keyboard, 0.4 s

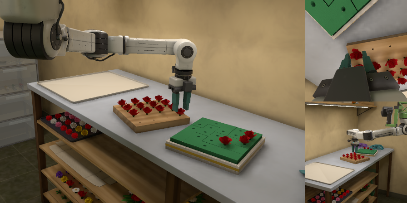R 127 420 1137, 0 100 0, -89 0 -46, 38. Base. Camera 484, 1 33 94, 100 -4 0

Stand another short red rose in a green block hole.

> f10 x6
